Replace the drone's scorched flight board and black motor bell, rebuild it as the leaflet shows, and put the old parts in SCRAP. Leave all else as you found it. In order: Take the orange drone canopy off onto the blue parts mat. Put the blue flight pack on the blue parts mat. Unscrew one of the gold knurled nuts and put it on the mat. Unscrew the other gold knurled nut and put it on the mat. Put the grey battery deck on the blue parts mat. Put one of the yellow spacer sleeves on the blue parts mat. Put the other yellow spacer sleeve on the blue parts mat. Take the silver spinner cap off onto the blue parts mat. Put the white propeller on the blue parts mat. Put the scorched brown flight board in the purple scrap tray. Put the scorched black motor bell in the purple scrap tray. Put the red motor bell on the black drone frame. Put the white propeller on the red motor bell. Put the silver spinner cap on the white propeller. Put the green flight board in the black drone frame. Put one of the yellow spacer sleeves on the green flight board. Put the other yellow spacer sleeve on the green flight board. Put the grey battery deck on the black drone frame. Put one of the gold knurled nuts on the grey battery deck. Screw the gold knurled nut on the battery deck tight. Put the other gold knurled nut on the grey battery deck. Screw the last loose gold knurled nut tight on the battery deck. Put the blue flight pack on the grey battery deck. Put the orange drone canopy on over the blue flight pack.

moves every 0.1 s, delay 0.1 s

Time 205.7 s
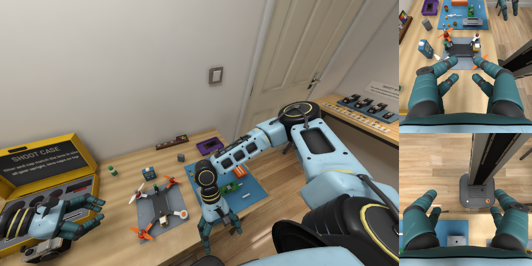C542 R521633276525581446409500458100t519442631i519558631m481558631r481442631e573555325 L423615286572562532541500409025t519521631i519479631m481479631r481521631e381561194

B460500499
B450500499
B442500499
B437500500
R501500500 B434500500
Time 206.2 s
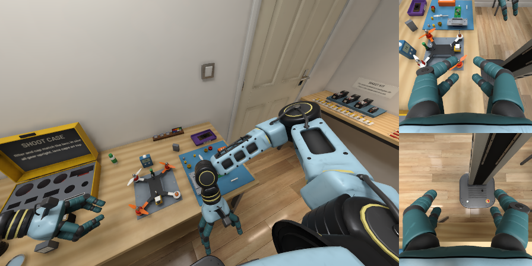C542 R521633276525581446409500458100t519442631i519558631m481558631r481442631e572555328 L423615286572562532541500409025t519521631i519479631m481479631r481521631e380561197

B434500499
B436500499
B440500499
B445500500
B454500500
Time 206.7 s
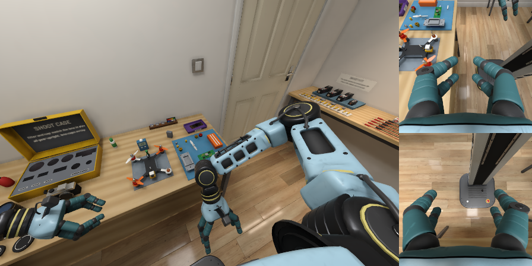C541 R521633277525581447409500458100t519442631i519558631m481558631r481442631e571555329 L423615287572562532541500409025t519521631i519479631m481479631r481521631e379561198

B464500500
B475500499
B487500500
hold
hold
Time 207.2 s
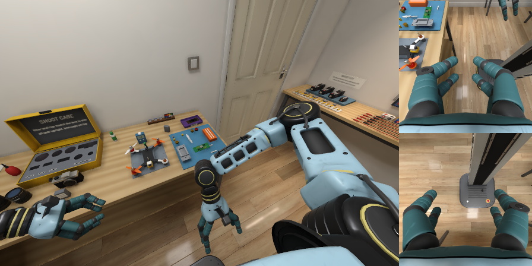C541 R520633278524581447409500458100t519442631i519558631m481558631r481442631e572555327 L422615287572562532541500409025t519521631i519479631m481479631r481521631e380561196

hold
hold
hold
L502499498
R501502500 L501502500
